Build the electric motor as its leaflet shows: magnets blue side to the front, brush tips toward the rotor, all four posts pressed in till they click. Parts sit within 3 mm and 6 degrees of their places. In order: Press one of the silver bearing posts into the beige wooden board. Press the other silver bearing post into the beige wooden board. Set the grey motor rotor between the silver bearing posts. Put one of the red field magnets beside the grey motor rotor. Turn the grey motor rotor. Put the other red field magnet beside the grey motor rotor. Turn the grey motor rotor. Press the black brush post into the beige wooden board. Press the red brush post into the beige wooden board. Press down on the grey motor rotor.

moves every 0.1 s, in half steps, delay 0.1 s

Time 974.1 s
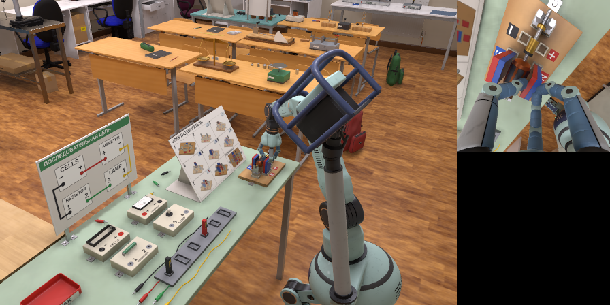C530 R546741648495600503587506450011t500481646i506509641m494509642e576644570

Rt500498500i502501500m498501500
Rt500496500i503501500m497501500
Rt500492500i509503501m489503501
Rt500490501i514504503m485504503
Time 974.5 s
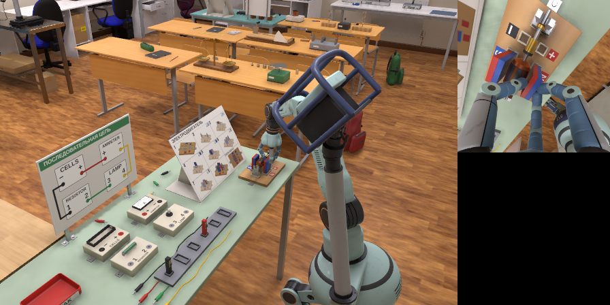C530 R547741648495600503587506450015t500479645i508511642m493511642e576644570

Rt500489502i514503504m484503504
Rt500488503m491502503
Rt500488503
Rt500488503i502500501m499500501
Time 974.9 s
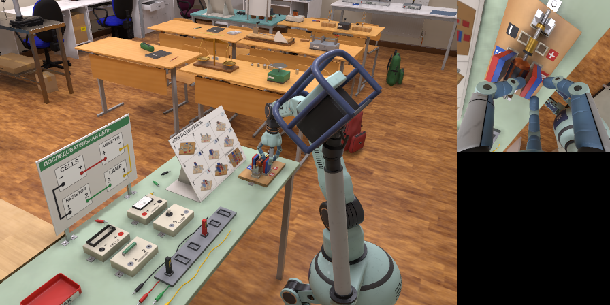C530 R547740648495600503587506450036t500475644i522514646m477514646e576644570

R497502501t500488503
R497502501t500487503
R497502501t500488504
R497500501
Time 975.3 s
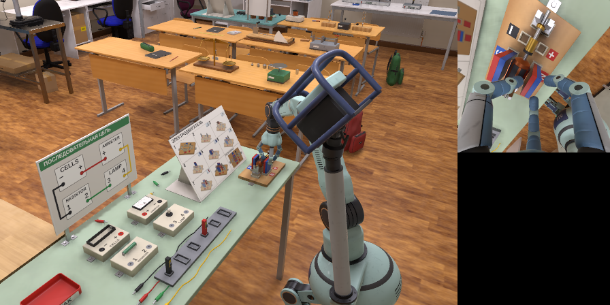C530 R547739648495600503587506450041t500471645i524514647m476514647e576644570

hold
R500504500
Rt500501500
Rt500504500
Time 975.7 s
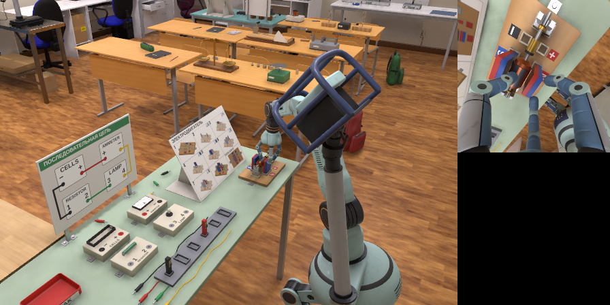C530 R546739648495600503587506450047t500461649i524514647m476514647e576644570

Rt500506499
Rt500507499
Rt500507499
Rt500506499
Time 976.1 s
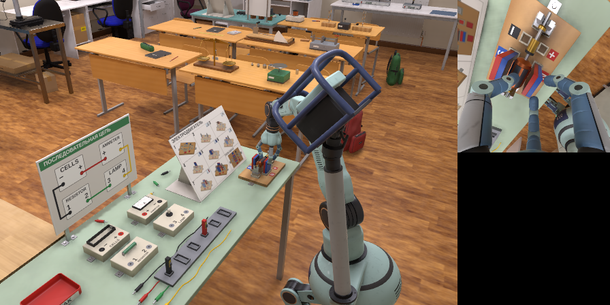C530 R546739648494600503587506450045t500465648i524514647m476514647e576644570

Rt500505499
Rt500505499
R500504500t500503499
hold
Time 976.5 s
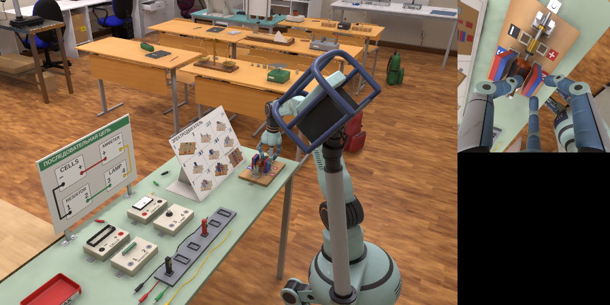C530 R546739648495600503587506450040t500472647i524514647m476514647e576644570

hold
R500492500t500499500
R501480498t500498500
R497460492500496500500t500499501
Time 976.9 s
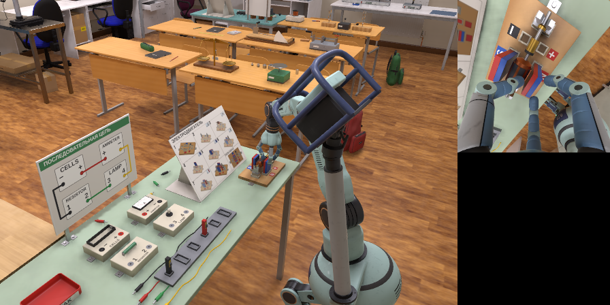C530 R546739648495600503587506450039t500473646i524514647m476514647e576644570

R487448482499492497500t500504501i496497500m504497500
R469450458497486497500
R449460436495478496500t500503499i495497498m505497498
R440472422493470495500t500509497i488493495m513493495
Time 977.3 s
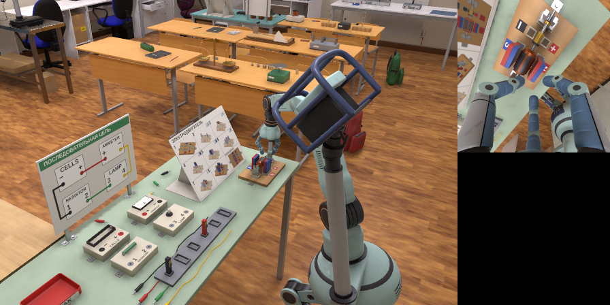C530 R543729643496600502589504456034t500475647i522512647m478513647e577642565

R435482418493468495500t500501500i500500501m501500500
R435490418493470495500t500498501i503502502m497502502
R434492415493470495500m494503502
R435494411493468497500
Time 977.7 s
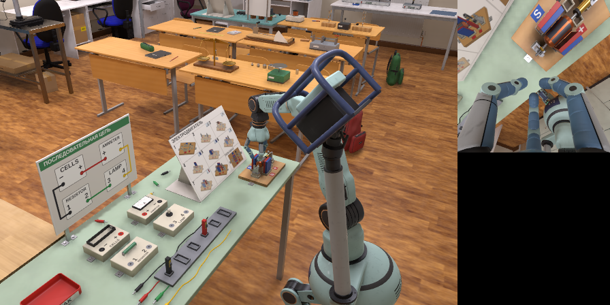C530 R530724626500600498597499476026t500478646i518510646m483510646e576640557

R436498414494468498500
R436498414494468498500
R437500412494468500500
R437500412494470500500
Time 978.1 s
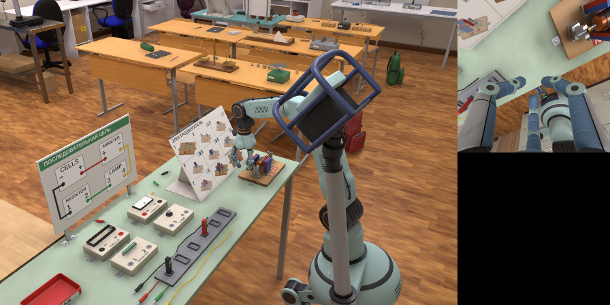C530 R516723607504600495600496501031t500476647i520512647m480512646e575639553

R440502411494470500500
R440502411496468500500
R440504411496468500500
R440504409496470500500
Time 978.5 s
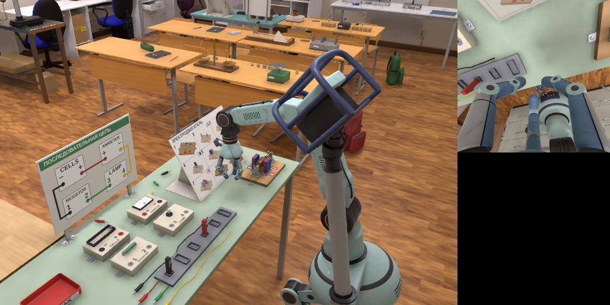C530 R502723587507600493597495524031t500476647i520512647m480512646e572640551

R443504408496470500500
R443504408497470501500
R443506408497470501500
R445506409497470503500
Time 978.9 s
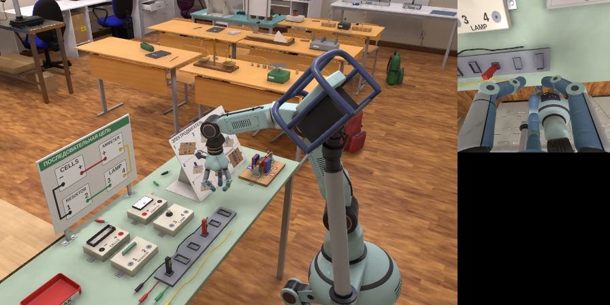C530 R488724564509599494587495548031t500476647i520512647m480512646e564642548

R445506407497470503500
R446506405497470503500
R447508403499470504500
R450510406499470504500
